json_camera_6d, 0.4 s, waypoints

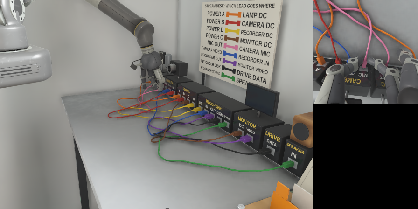R 5 -83 1304, 25 88 40, -46 -25 85, 12, tips 0 -20 176, 30 94 176, 0 15 178, -30 94 176. Base. Camera 1267, 0 -94 -34
{"arm": {"position": [0.005, -0.083, 1.304], "rotation": [-0.854, 0.392, -0.341, -0.457, -0.254, 0.853], "gripper": 0.012, "thumb": [0.000, -0.020, 0.176], "index": [0.030, 0.094, 0.176], "middle": [0.000, 0.015, 0.178], "ring": [-0.030, 0.094, 0.176]}, "base": [0.000, 0.000, 0.000]}

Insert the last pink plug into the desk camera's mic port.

{"arm": {"position": [-0.001, -0.080, 1.302], "rotation": [-0.837, 0.465, -0.290, -0.439, -0.251, 0.863], "gripper": 0.013, "thumb": [0.000, -0.019, 0.176], "index": [0.030, 0.106, 0.170], "middle": [0.000, 0.017, 0.178], "ring": [-0.030, 0.105, 0.170]}, "base": [0.000, 0.000, 0.000]}
